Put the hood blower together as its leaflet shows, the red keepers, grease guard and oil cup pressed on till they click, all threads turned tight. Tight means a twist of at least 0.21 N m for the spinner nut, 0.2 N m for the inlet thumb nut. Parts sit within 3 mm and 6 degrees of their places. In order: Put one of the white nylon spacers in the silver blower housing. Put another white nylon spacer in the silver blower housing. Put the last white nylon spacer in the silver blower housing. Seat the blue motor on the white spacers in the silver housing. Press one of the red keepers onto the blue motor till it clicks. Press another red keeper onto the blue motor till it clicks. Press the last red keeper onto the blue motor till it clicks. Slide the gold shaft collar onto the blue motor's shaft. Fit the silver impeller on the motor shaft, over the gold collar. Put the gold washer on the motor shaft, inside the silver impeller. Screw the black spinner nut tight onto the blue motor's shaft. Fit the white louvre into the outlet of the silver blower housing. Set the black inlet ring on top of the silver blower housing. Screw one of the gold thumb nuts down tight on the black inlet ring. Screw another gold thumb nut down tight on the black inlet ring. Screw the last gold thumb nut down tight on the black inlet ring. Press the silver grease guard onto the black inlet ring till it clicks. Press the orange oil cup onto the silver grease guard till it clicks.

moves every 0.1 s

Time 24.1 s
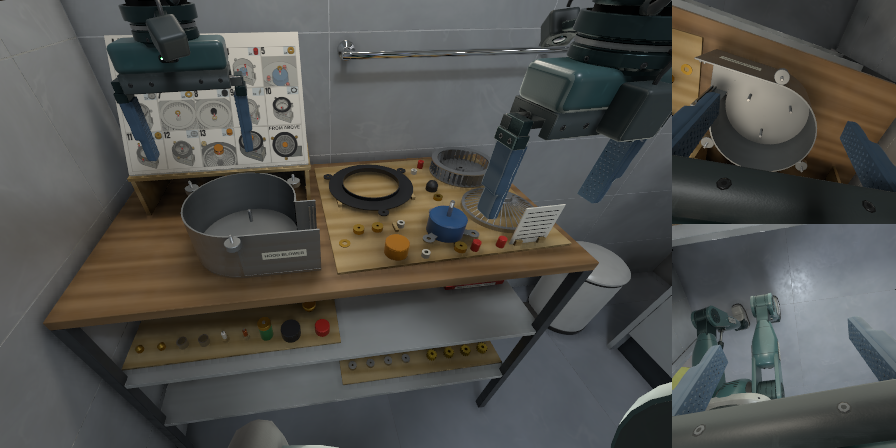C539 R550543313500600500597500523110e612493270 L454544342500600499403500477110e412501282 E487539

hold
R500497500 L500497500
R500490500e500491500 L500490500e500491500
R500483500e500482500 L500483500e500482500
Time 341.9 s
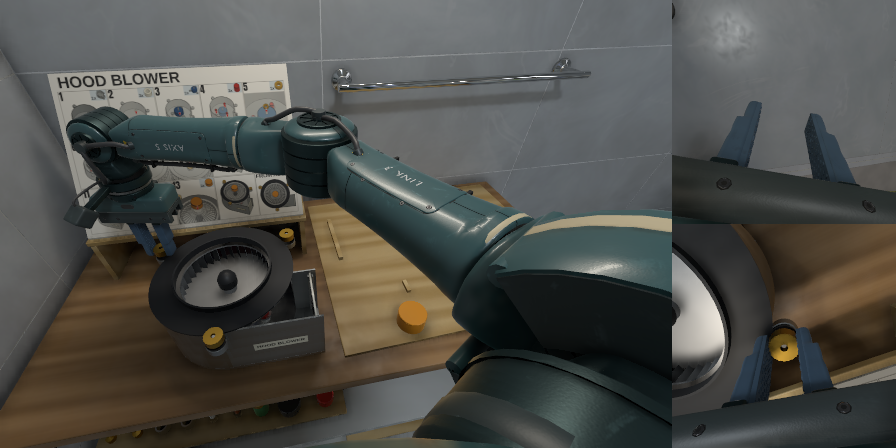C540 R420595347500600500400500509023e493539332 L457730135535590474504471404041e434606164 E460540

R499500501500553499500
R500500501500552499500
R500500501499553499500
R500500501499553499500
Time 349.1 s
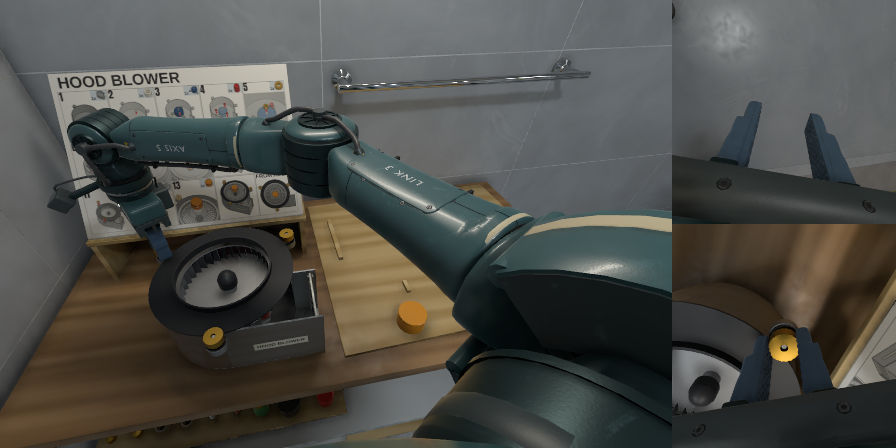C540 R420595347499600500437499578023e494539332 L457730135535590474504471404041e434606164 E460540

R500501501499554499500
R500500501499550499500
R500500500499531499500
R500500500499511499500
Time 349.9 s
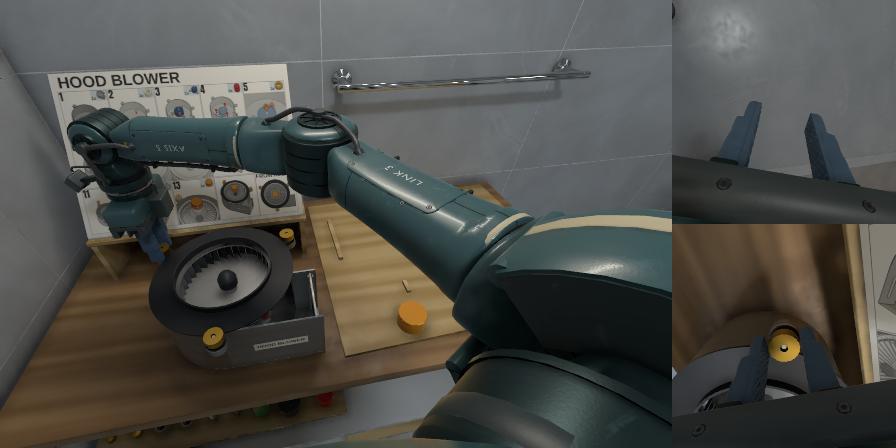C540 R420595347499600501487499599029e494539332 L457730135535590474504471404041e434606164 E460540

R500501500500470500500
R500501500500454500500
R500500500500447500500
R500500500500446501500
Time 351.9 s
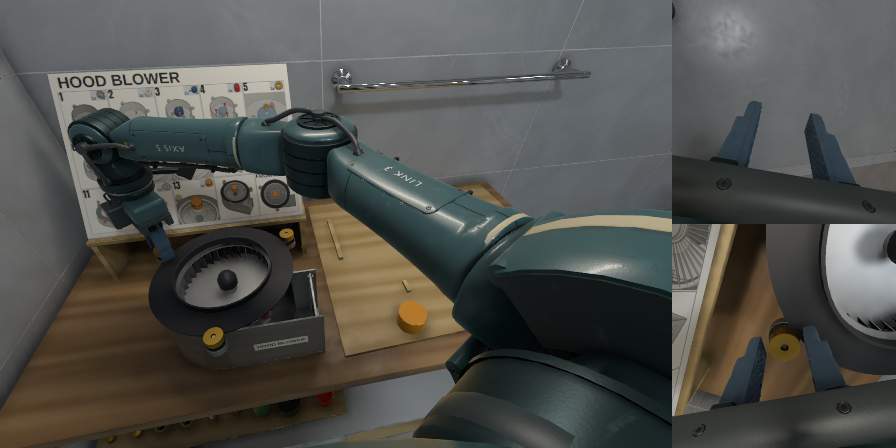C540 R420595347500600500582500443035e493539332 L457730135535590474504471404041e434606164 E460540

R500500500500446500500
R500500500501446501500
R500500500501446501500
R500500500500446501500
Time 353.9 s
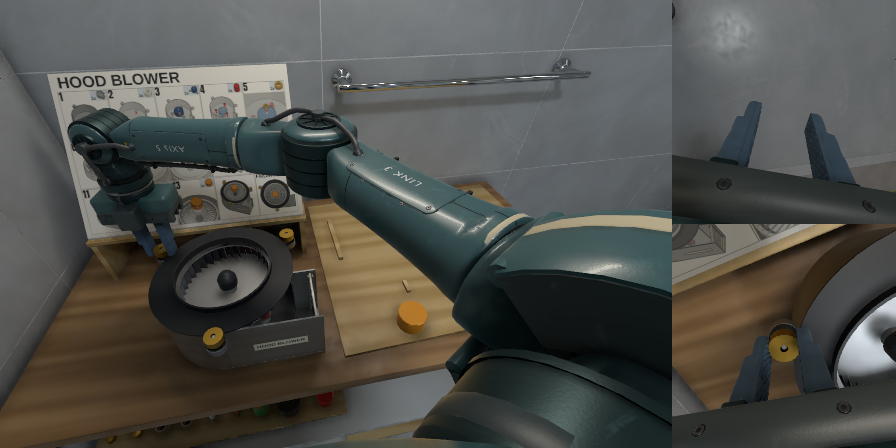C540 R420595347500600500600500507024e493539332 L457730135535590474504471404041e434606164 E460540

R500500500499553499500
R499500499499553499500
R499500500500554499500
R499500500500553499500
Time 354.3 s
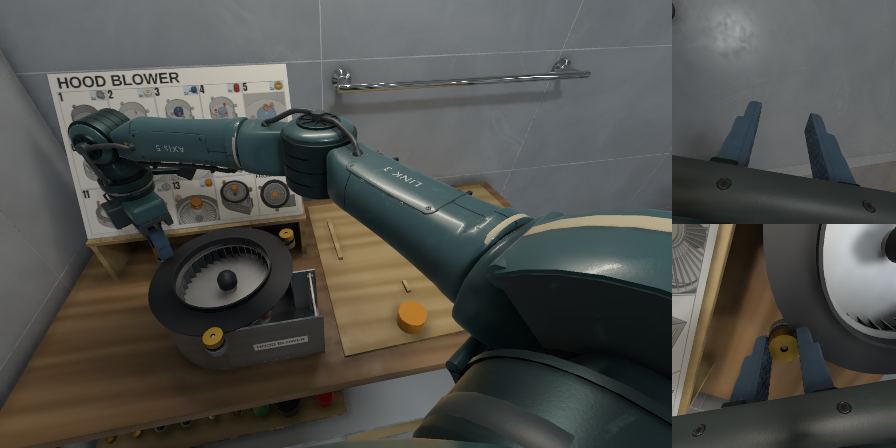C540 R420596347500600500574500433024e493539332 L457730135535590474504471404041e434606164 E460540

R499500500500553499500
R499500500500553499500
R499500500500553499500
R499500500499553500500
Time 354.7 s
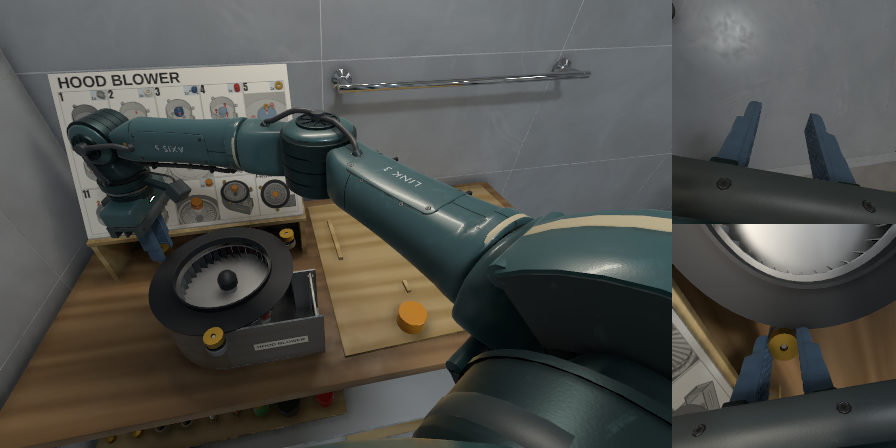C540 R420596347500600500494500400023e493539332 L457730135535590474504471404041e434606164 E460540

R499500500499553500500
R499500500499551499500
R499500500499539499500
R499500500499525500500
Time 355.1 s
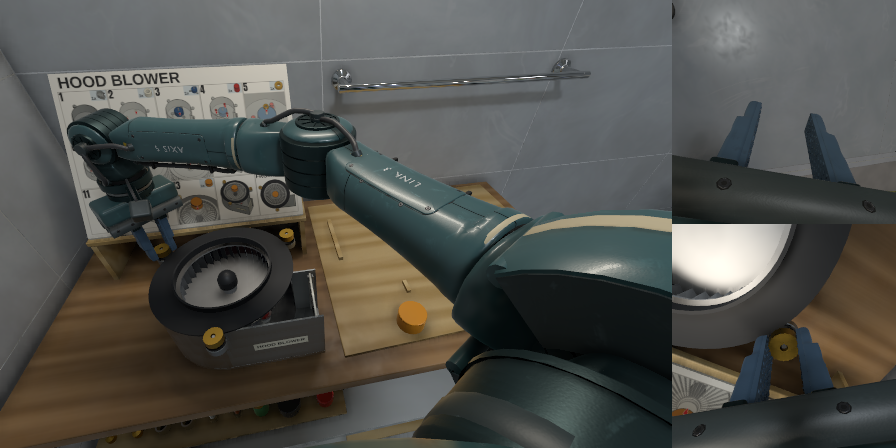C540 R420596347501600500435500424023e493539331 L457730135535590474504471404041e434606164 E460540

R499500500500519500500
R499500500500518500500
R499500500500517500500
R499500500500520500500
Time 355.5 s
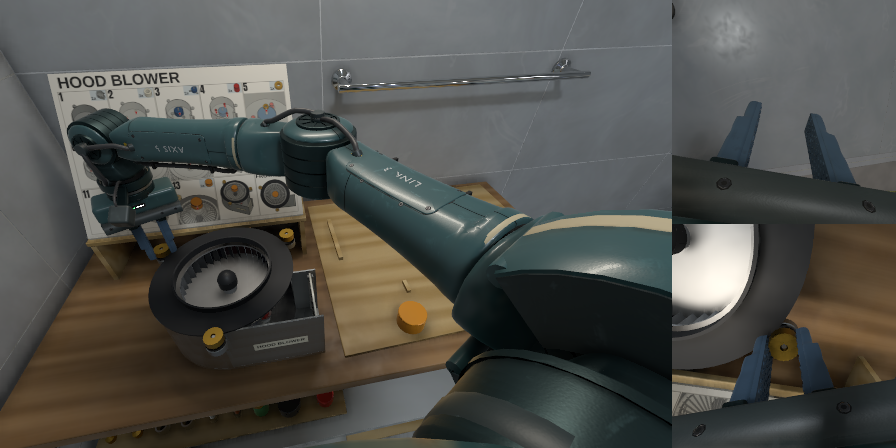C540 R420596347500600500416500445023e493539332 L457730135535590474504471404041e434606164 E460540

R499500500499532500500
R499500500499545500500
R499501500500552500500
R499501500500553500500
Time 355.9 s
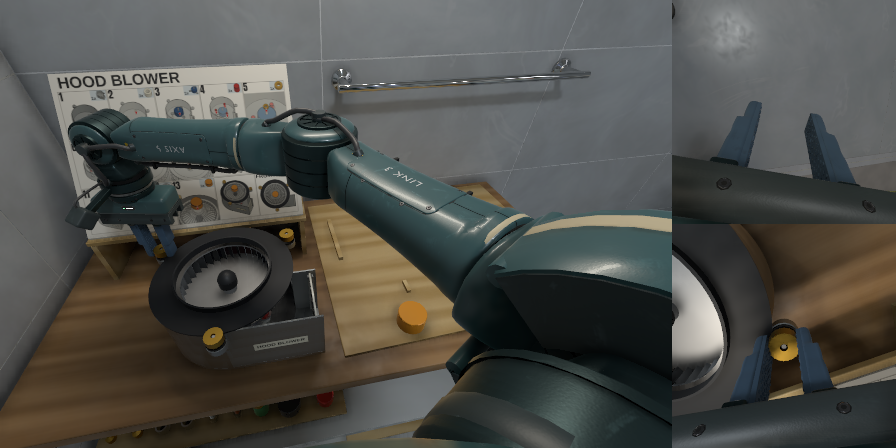C540 R420596347500600500400500510023e493539332 L457730135535590474504471404041e434606164 E460540

R499501500499553499500
R499501500499550499500
R499501500500538499500
R499501500500525500500
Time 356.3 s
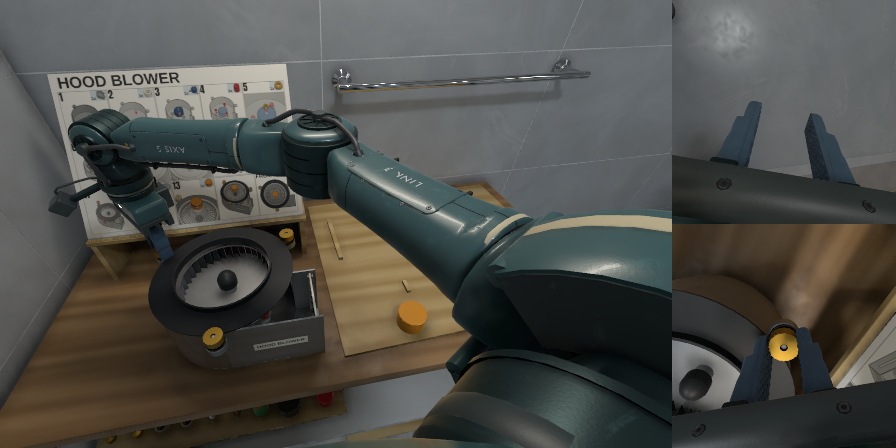C540 R420596347500600500426500567023e493540332 L457730135535590474504471404041e434606164 E460540

R500500500500489500500
hold
hold
hold
hold
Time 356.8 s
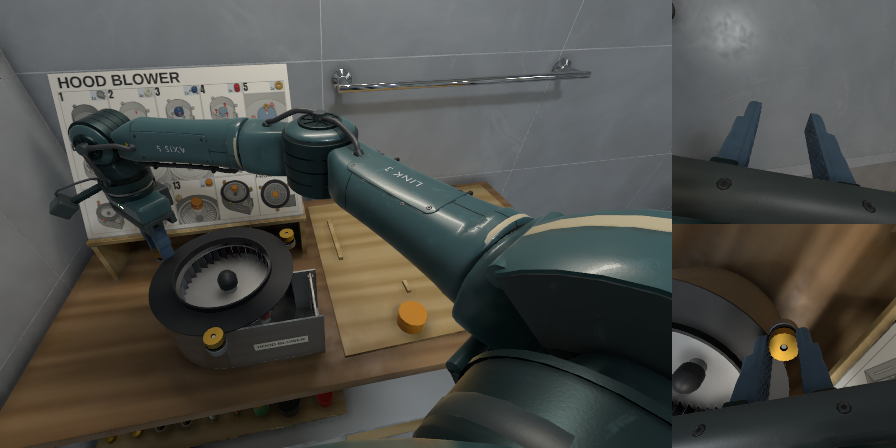C540 R420596347500600500418500557023e494539332 L457730135535590474504471404041e434606164 E460540

R499500500500504500500
R499500500500509500500
R500500500500514500500
R500500500500517500500
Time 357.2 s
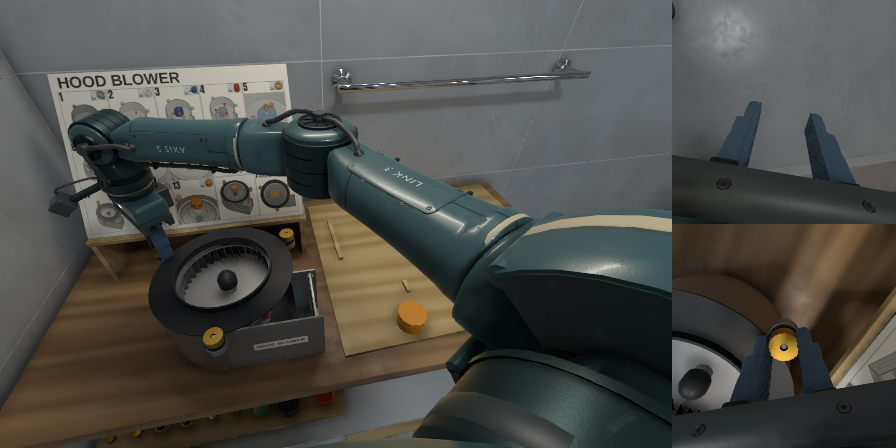C540 R420596347500600500425500566023e494540332 L457730135535590474504471404041e434606164 E460540

R500500500499519500500
R500500500499518500500
R500500500500511500500
hold
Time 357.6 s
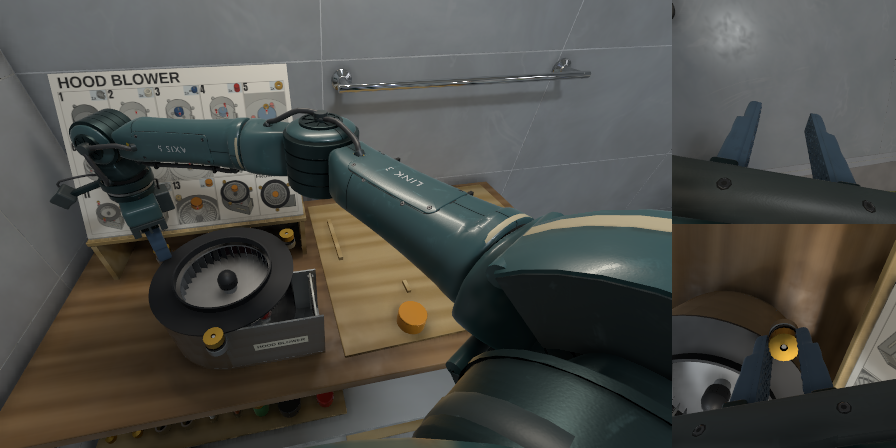C540 R420596347499600500441500581023e494540332 L457730135535590474504471404041e434606164 E460540

R500500500500502499500
hold
hold
R500500500500501500511
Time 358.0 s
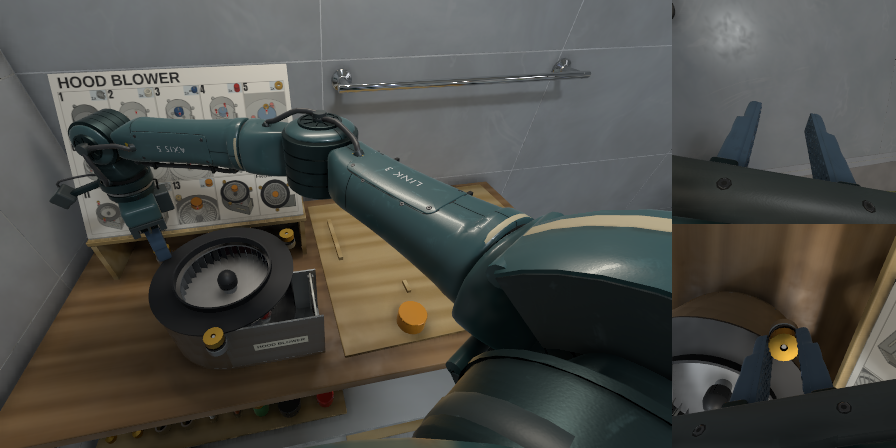C540 R420596347500600500442500581023e494540332 L457730135535590474504471404041e434606164 E460540

hold
hold
hold
hold
hold
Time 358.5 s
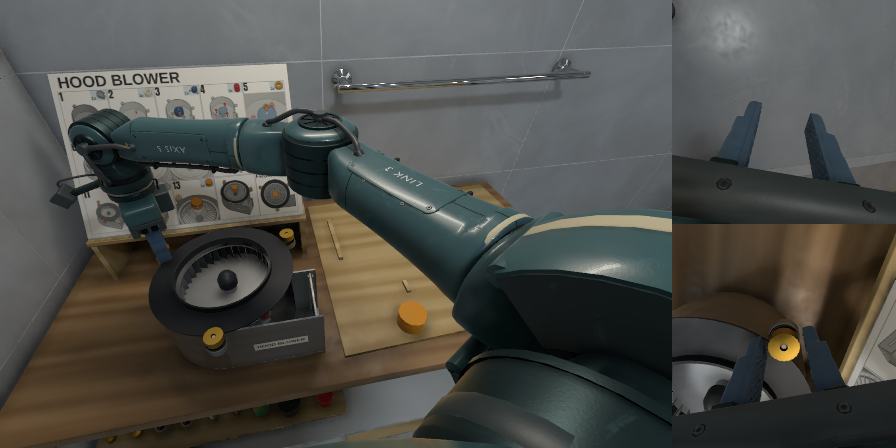C540 R420596347500600500442500582034e494540332 L457730135535590474504471404041e434606164 E460540

R503490501
R509481501
R524482503500498500500
R538489506500497500503
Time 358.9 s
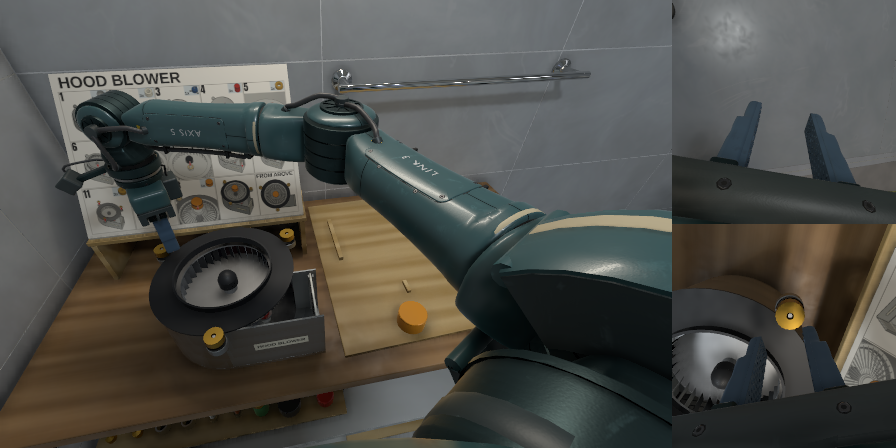C540 R427589348500600500441499581035e499537336 L457730135535590474504471404041e434606164 E460540

R548494508500497500500
R553496508500497500500
R555498507499497500500
R555499508499497499504
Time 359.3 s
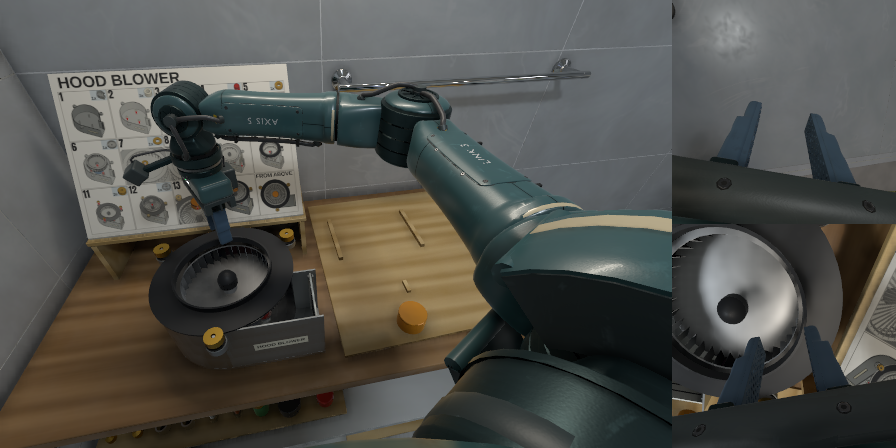C540 R450588351499600500437499578041e522536345 L457730135535590474504471404041e434606164 E460540

R554500508500497499500
R554501508500497500500
R555501508500497500500
R555501508500496499504
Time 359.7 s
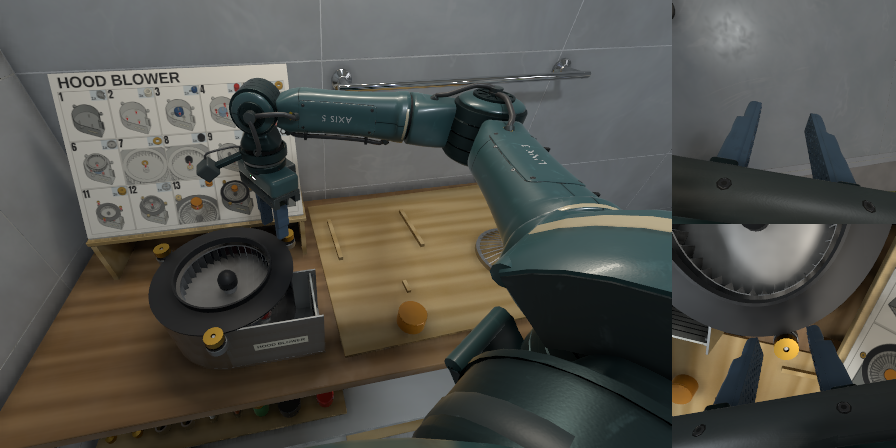C540 R474588355499600500434499575045e546537346 L457730135535590474504471404041e434606164 E460540

R554502507500496499500
R554502507500497499503
R555502508500497499500
R554502508499497499500
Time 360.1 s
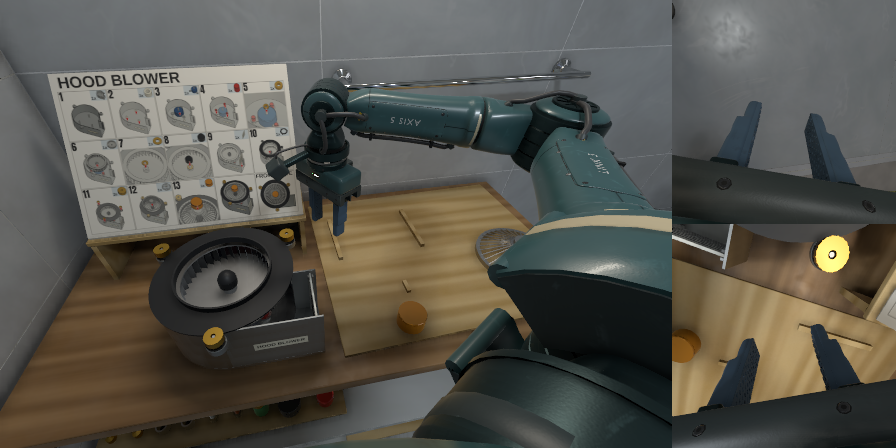C540 R494589357500600501431499572048e568538341 L457730135535590474504471404041e434606164 E460540

R553502508499497500500
R553502507500497500504
R554502507500497499500
R554502508500497499500
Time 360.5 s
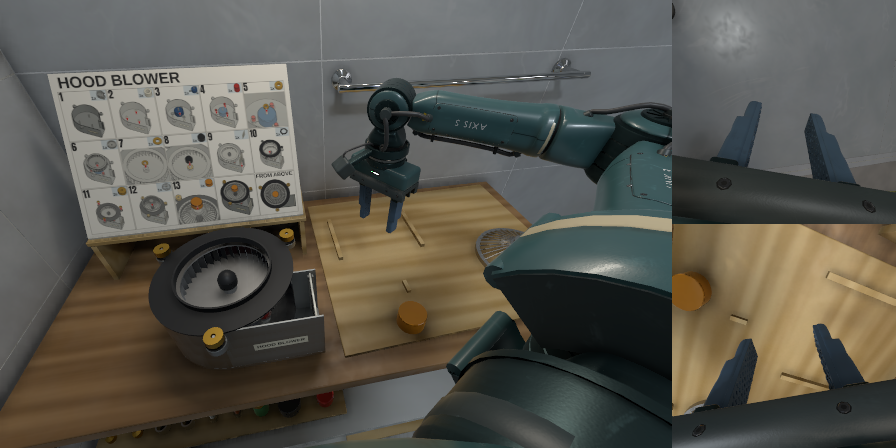C540 R521590361500600500427500568052e587538330 L457730135535590474504471404041e434606164 E460540

R553503508500497500500
R554503507500497500504
R555503507500497499500
R554503508500497499500e523500471
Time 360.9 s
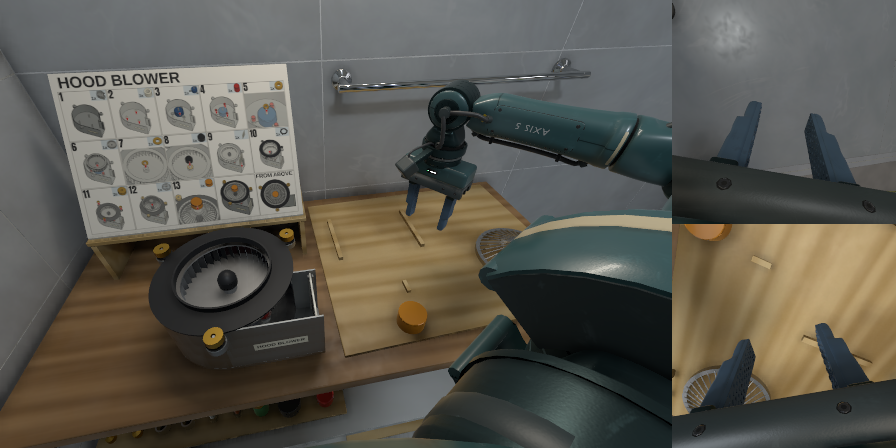C540 R545591364500600499424500565056e600537317 L457730135535590474504471404041e434606164 E460540

R553504508501497500500e520501472
R553504508501497500500e517501474
R553505507500496499500e514500477
R554505507500496499500e512499480
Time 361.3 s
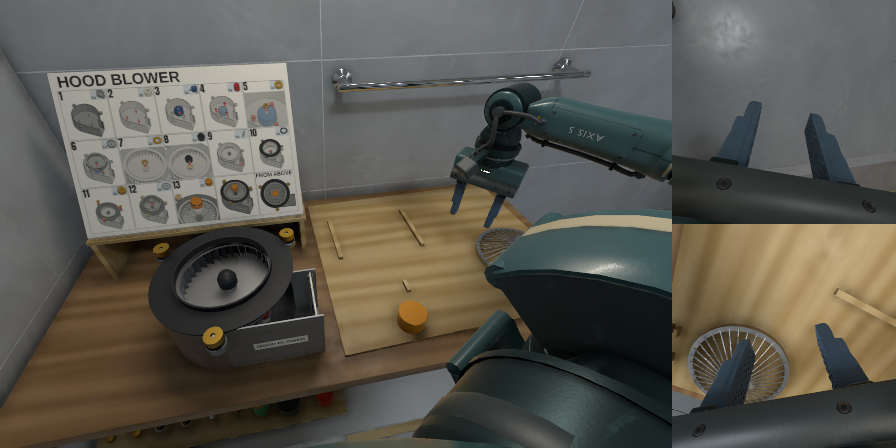C540 R568593368500600500420500560056e608537306 L457729135535590474503471404041e433606164 E460540

R553506507500497500500e508500483
R553507507500497500500e507501486
R553509508500497499500e505501490
R551510507500497499500
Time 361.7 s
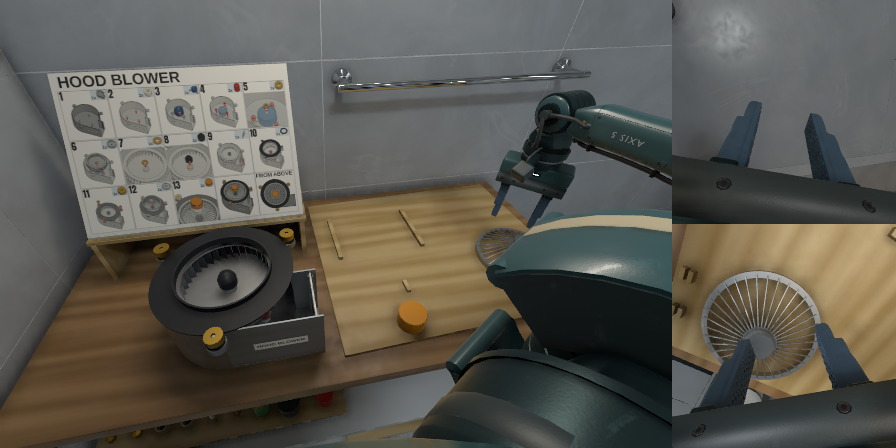C540 R589596371500600499418500557056e611537299 L457729135535590474504471404041e434606164 E460540

R541512506
R530513504501499500500
R515509502
hold
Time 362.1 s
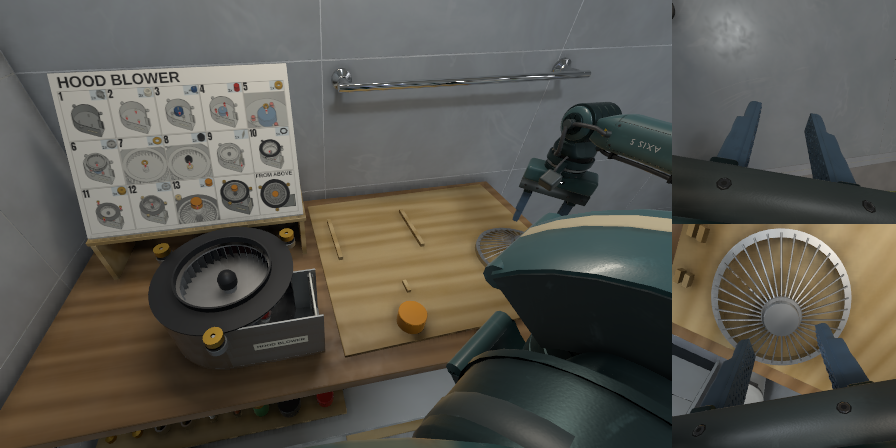C540 R602601372499600500417500555056e611537298 L457729135535590474504471404041e434606164 E460540

hold
hold
R500514499
R501527498
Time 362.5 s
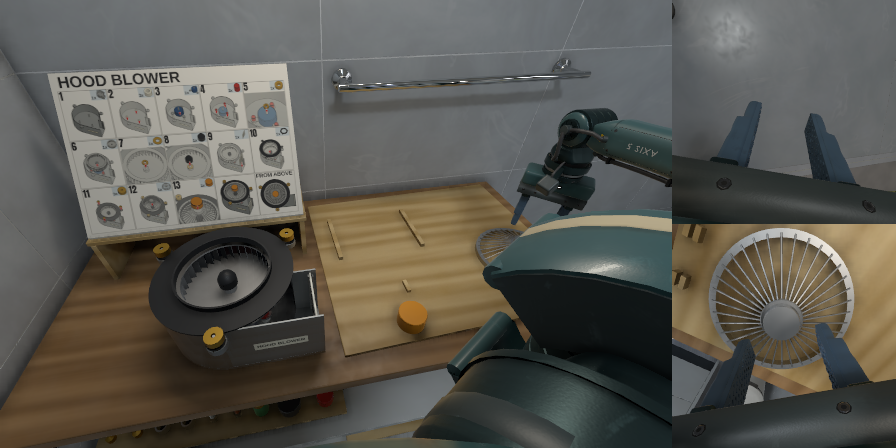C540 R602605372500600500417500555056e611537299 L457730135535590474504471404041e434606164 E460540

R501530499
R500526499e498504504
R500515499
R500505500
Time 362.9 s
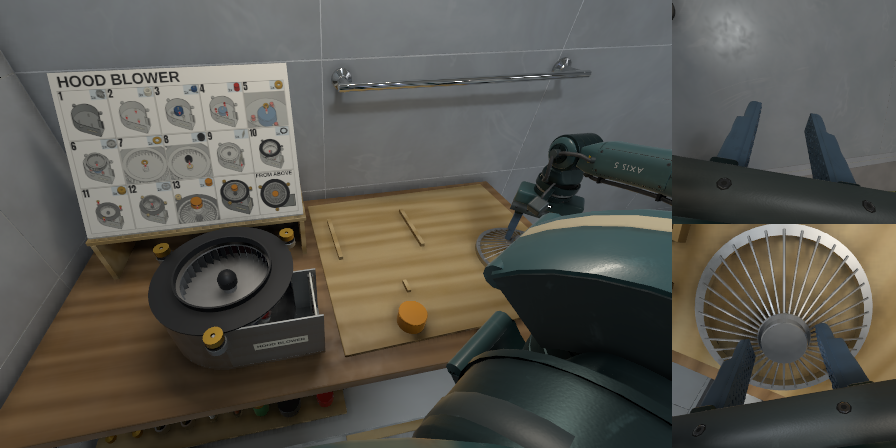C540 R602614371500600500417500555056e610538300 L457729135535590474503471404041e433606164 E460540

hold
hold
R500499500500500499472
hold
hold
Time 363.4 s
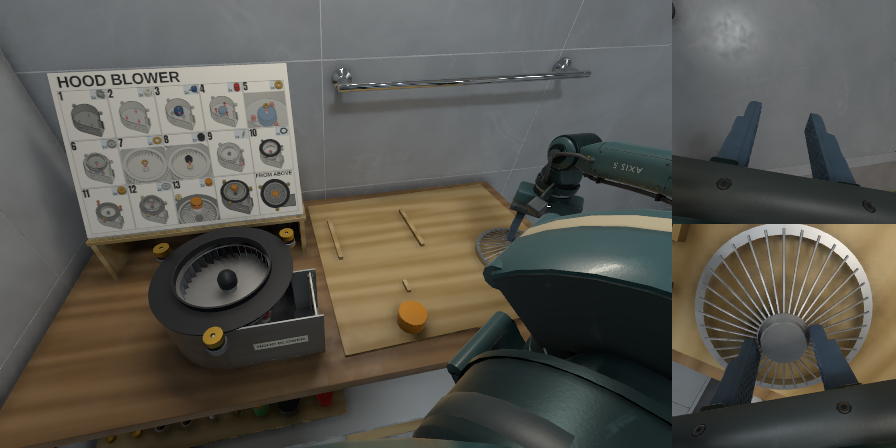C540 R602614372501600500417501555042e610538300 L457729135535590474504471404041e433606164 E460540

hold
hold
hold
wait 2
R493488499
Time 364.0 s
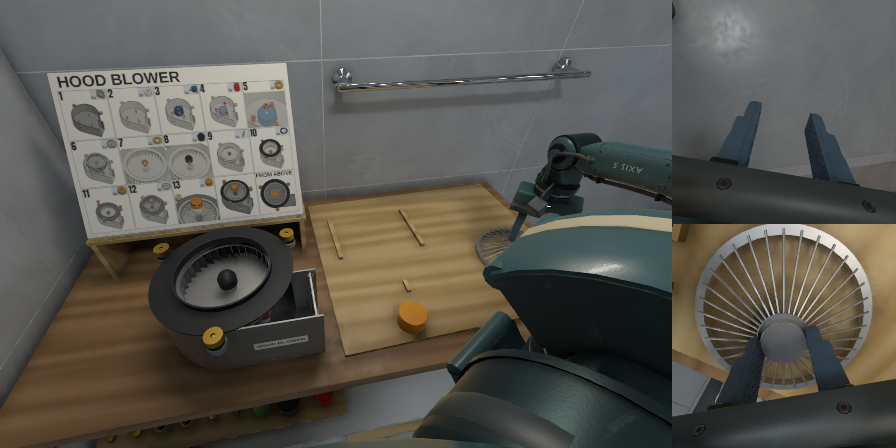C540 R602613371501600500417501555039e610538300 L457729135535590474504471404041e433606164 E460540

R484476497
R471471493
R461472490
R455475490e501501500
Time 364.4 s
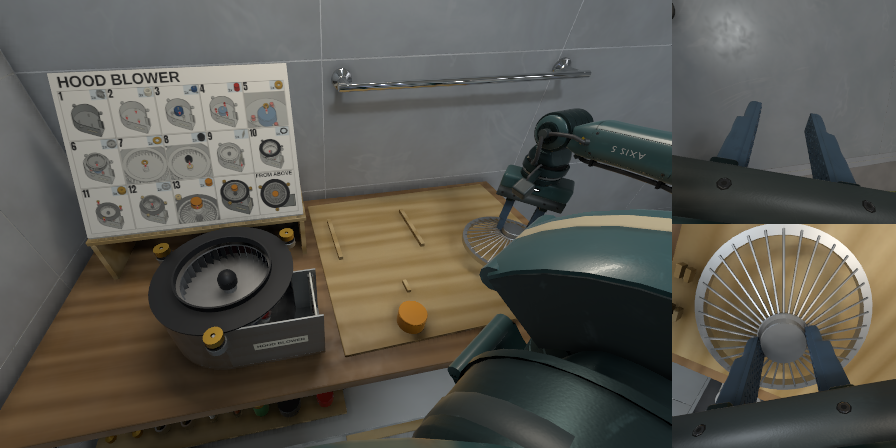C540 R588601368501600500417501556039e611536298 L457729135535590474504471404041e433606164 E460540

R452478489e498503505
R450481489e496502509
R450483489499499501500
R450484489
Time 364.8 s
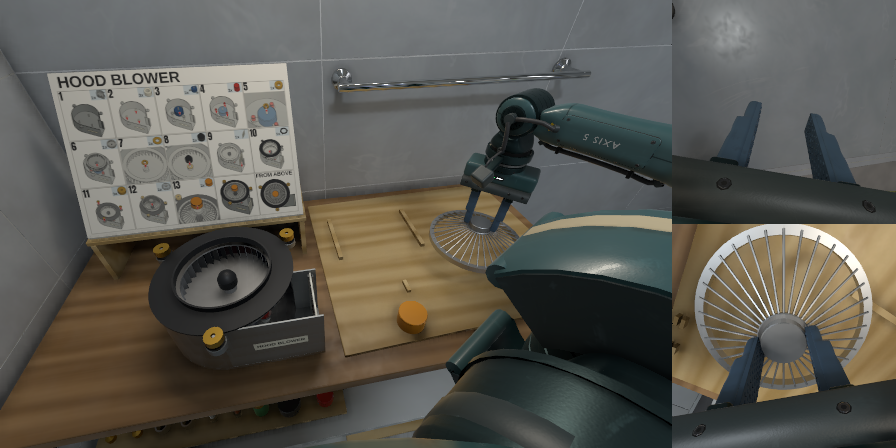C540 R569594364501600500417500555039e610537301 L457729135535590474504471404041e434606164 E460540

R449485489
R449486489
R449487489
R449488488
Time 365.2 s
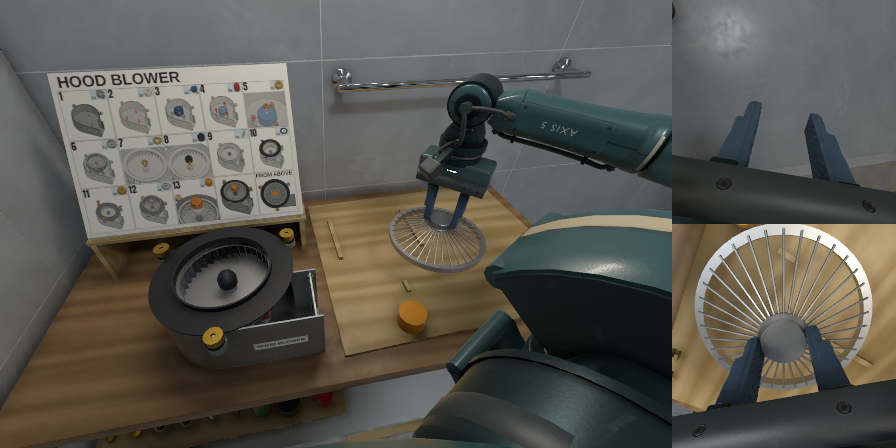C540 R544587359500600500416500555039e604537311 L457729135535590474504471404041e434606164 E460540

R449488488
R449488488
R449488489
R448489489e466498531
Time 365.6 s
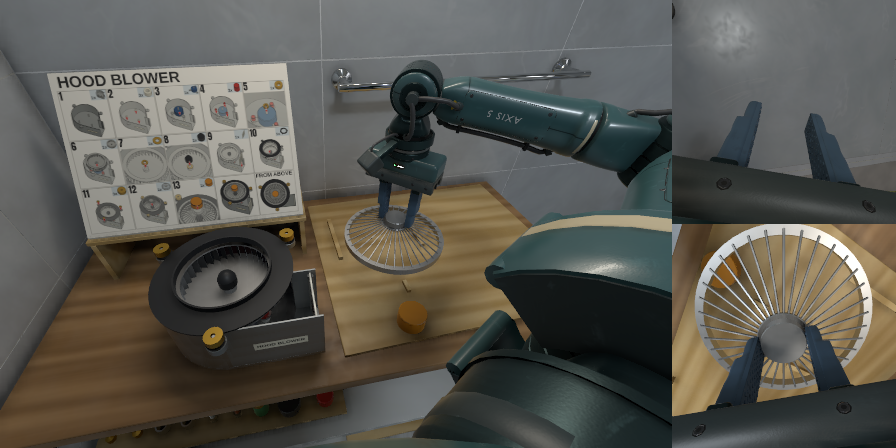C540 R522582354500600500416500555039e593537325 L457730135535590474504471404041e434606164 E460540

R448489488e463495530
R448489488e460494528
R448490488e457494526
R449490488
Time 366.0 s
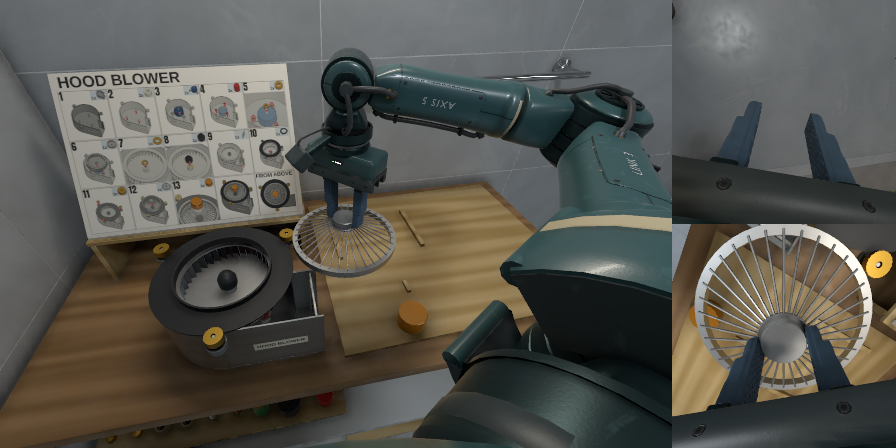C540 R499578348501600500416501555039e575535338 L457730135535590474504471404041e434606164 E460540

R449490489
R448490489500500501500
R448491488
R448492488
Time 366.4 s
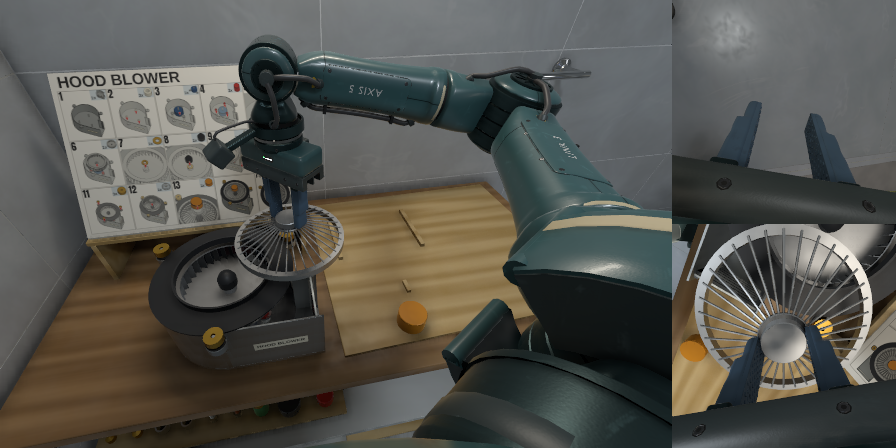C540 R476574343500600500417500555039e553532345 L457729135535590474504471404041e434606164 E460540

R449492488
R450493488
R452495489
R463501492
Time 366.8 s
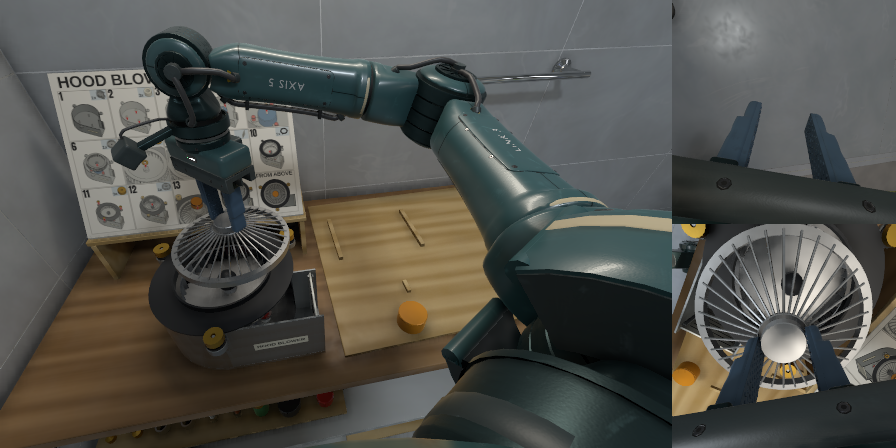C540 R455572338500600500417500555039e531530346 L457730135535590474504471404041e434606164 E460540

R477506495
R490505498
hold
R500500500
hold
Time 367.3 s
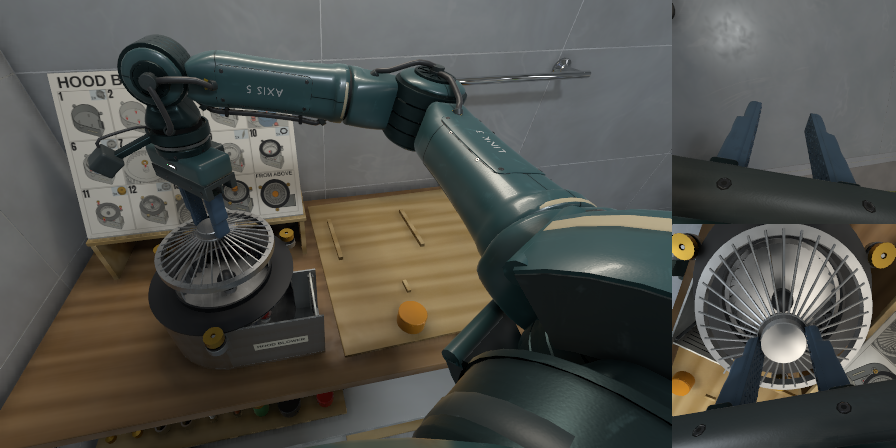C540 R451573338500600501417500555039e525531345 L457730135535590474504471404041e434606164 E460540

R500501500
R500509499
R499517497
R499519498500500499500
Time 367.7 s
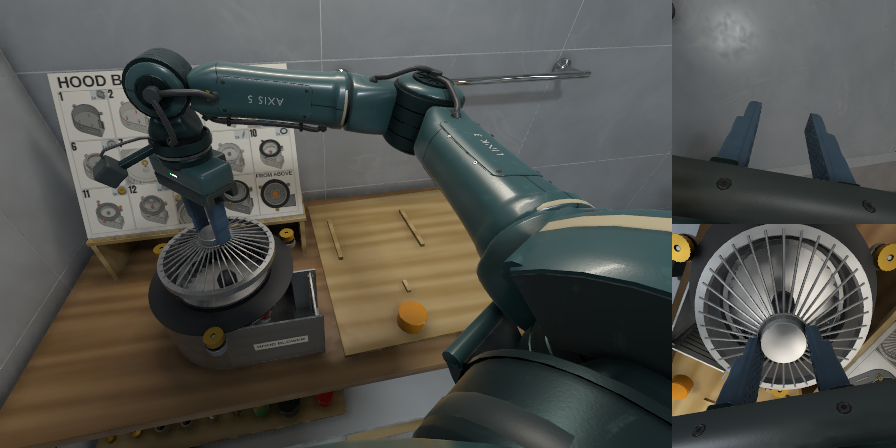C540 R451577337500600501416500555039e525532345 L457730135535590474504471404041e434606164 E460540

R498516498e498504500
R499510499e499501500
hold
hold
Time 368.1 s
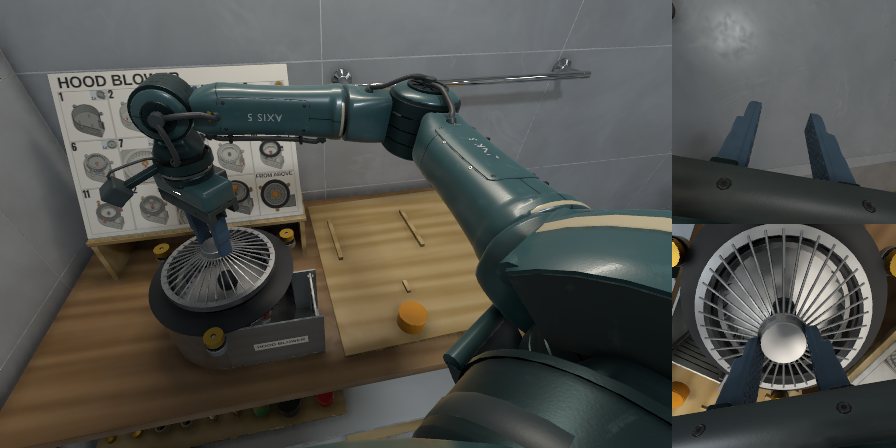C540 R450582337501600500416500555039e524534345 L457730135535590474504471404041e434606164 E460540

hold
R500500500
R500502500
R500503500
R500504500
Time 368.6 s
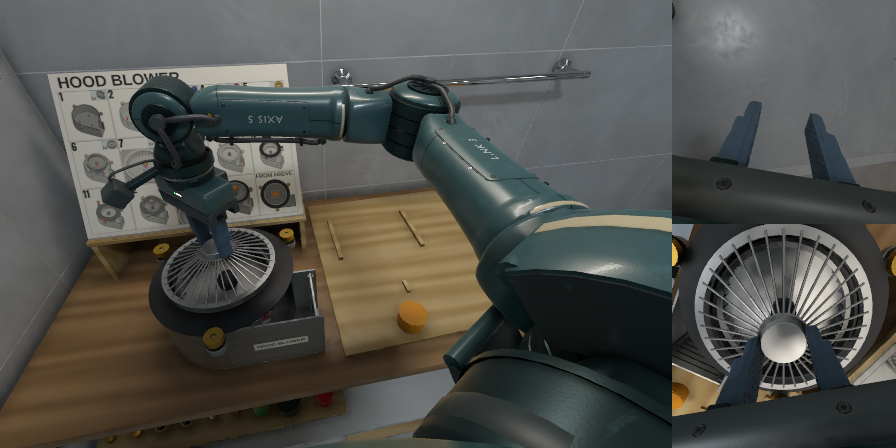C540 R450583337501600500416500555039e524534345 L457730135535590474504471404041e434607164 E460540

R500504500
R500504500
R500504500
R500504500
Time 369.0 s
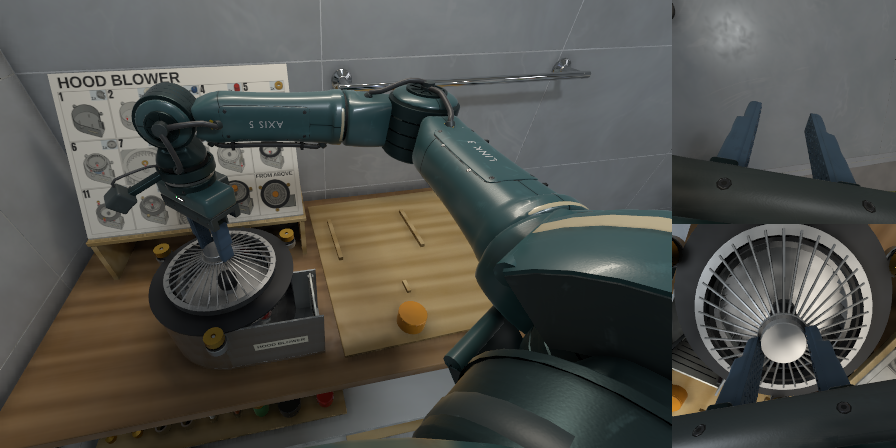C540 R450585337501600501416500555039e524535345 L457730135535590474504471404041e434607164 E460540

R500503500
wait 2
R500502500
R500504500
R500506500
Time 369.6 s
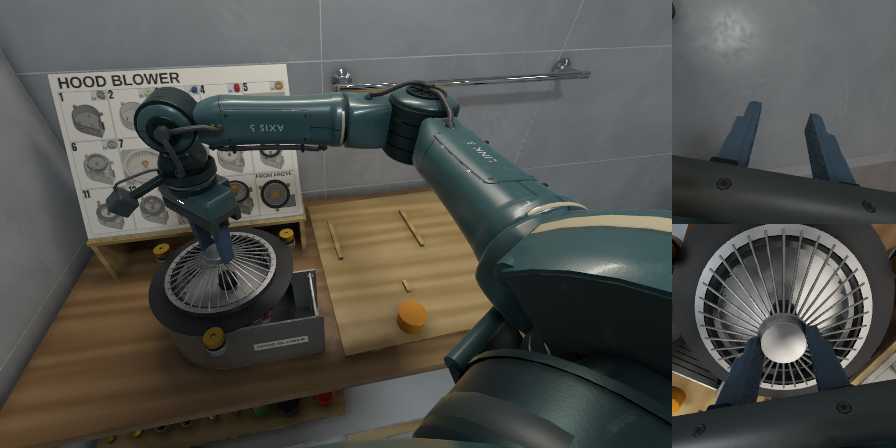C540 R450586337501600501416500555039e524536345 L457730135535590474504471404041e434607164 E460540

R500508500
R500509500
R500511500
R500513500
R500515500
R500515500
hold
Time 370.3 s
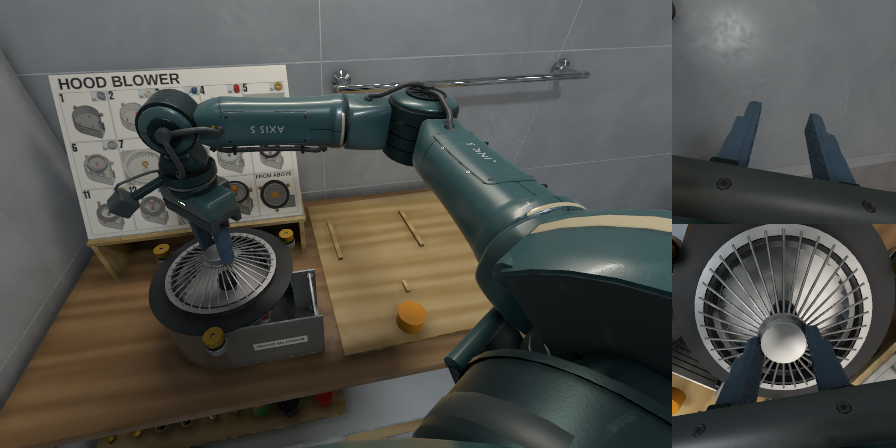C540 R450586337500600501416500555039e524536346 L456730135535590474504471404041e434607164 E460540

hold
R500510500
R500506500
R500501500
R500498500
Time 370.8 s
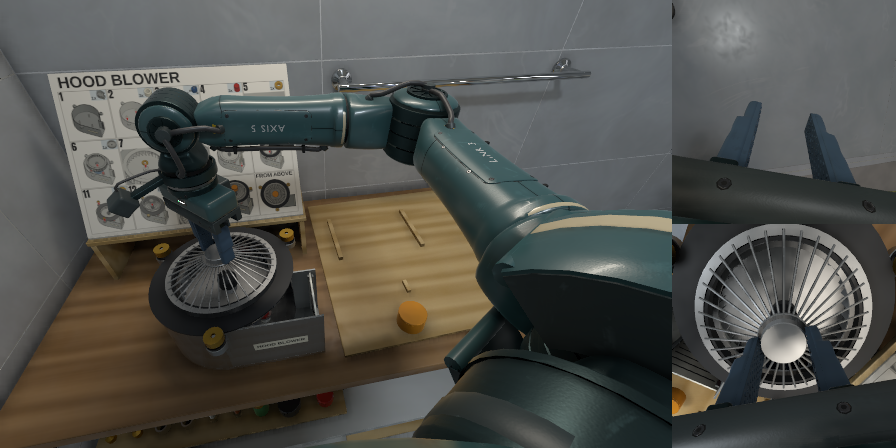C540 R451586337500600501417500555039e525536345 L457730135535590474504471404041e434606164 E460540

R500497500
hold
hold
R500499500500500500500
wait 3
R500499500500500500513
R500498500
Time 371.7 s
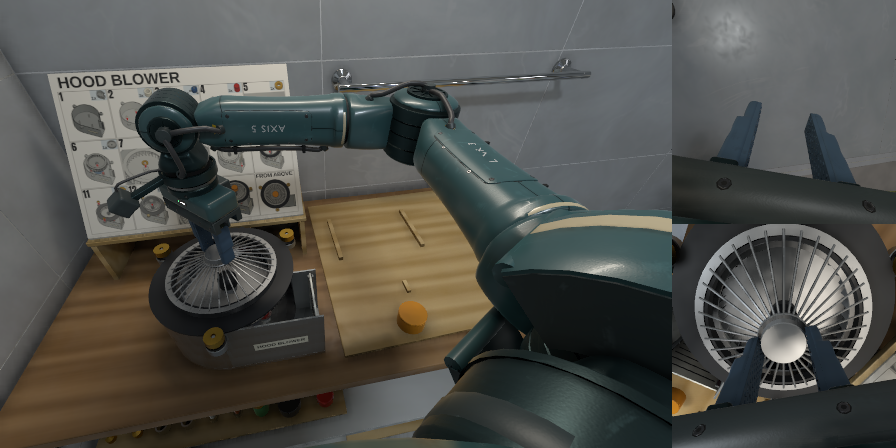C540 R451586337500600501417500555041e525536345 L457730135535590474504471404041e434606164 E460540

R500498500499500499500
R500499500
hold
hold
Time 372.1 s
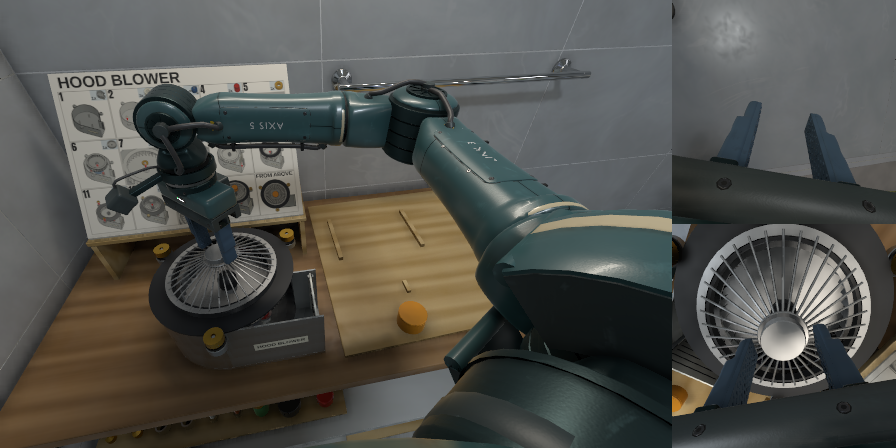C540 R451585337501600500417501555052e524535345 L457730135535590474504471404041e434607164 E460540

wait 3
R500501499
hold
R500501500
hold
hold
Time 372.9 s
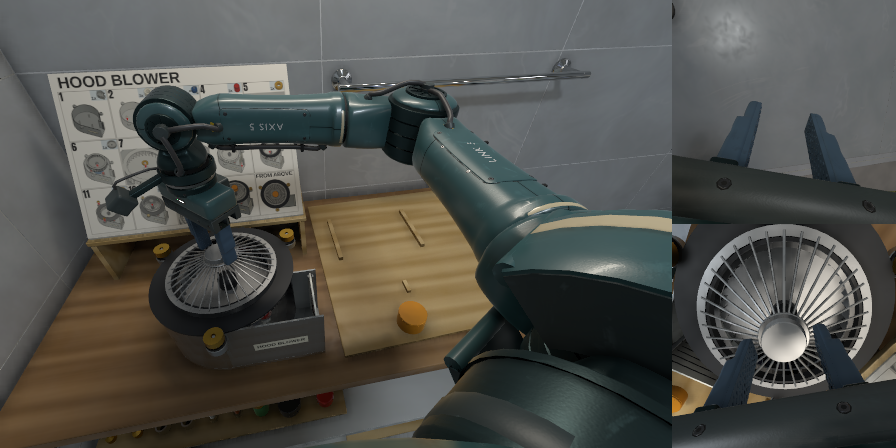C540 R451586336501600500416501555052e524536345 L457730135535590474504471404041e434606164 E460540

R505490500
R512481499500500500503
R526484497
R540493497
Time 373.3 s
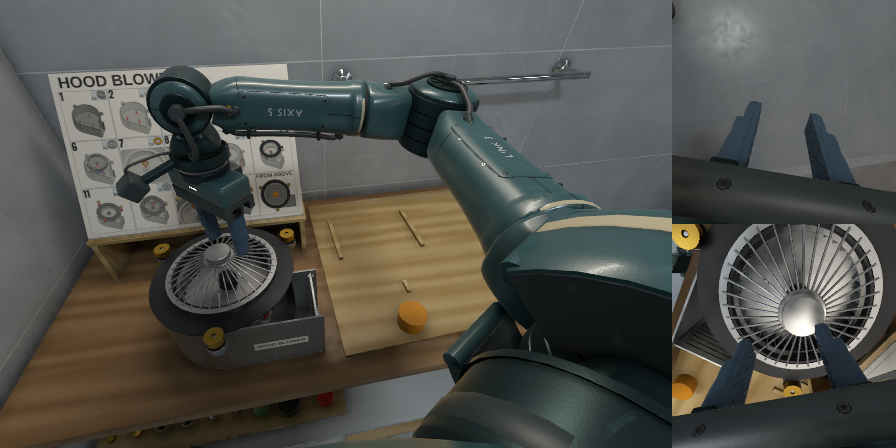C540 R456580336501600500417501555055e530534346 L457730135535590474504471404041e434607164 E460540

R548502497500500500500
R551508496500500500505
R552512495
R552513495500500500503
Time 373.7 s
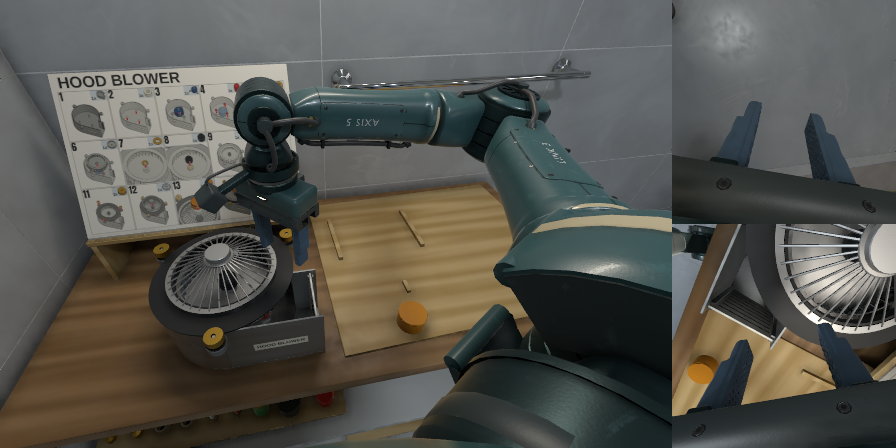C540 R481584334500600500417500555063e552536346 L457730135535590474504471404041e434606164 E460540

R551514496
R551514496500500499503
R551515495
R551516496
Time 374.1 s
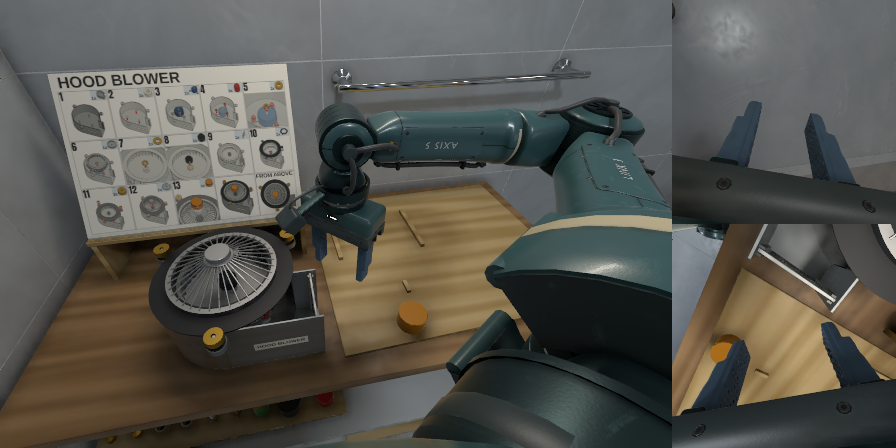C540 R503590332500600500416500555066e575538338 L457730135535590474504471404041e434606164 E460540

R551517496
R550518496
R549520495
R546522496500500500500
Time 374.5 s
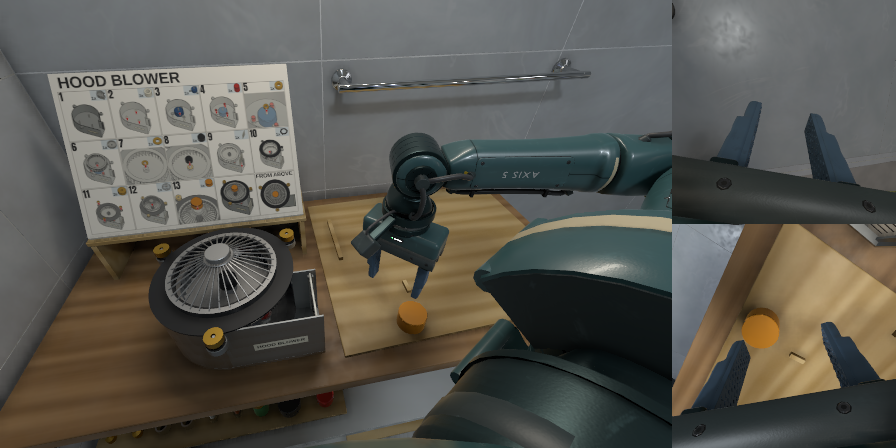C540 R522597330500600500416500555066e597538321 L457730135535590474504471404041e434606164 E460540

R536524497
R524523498e516498478
R512514499e507501490
hold
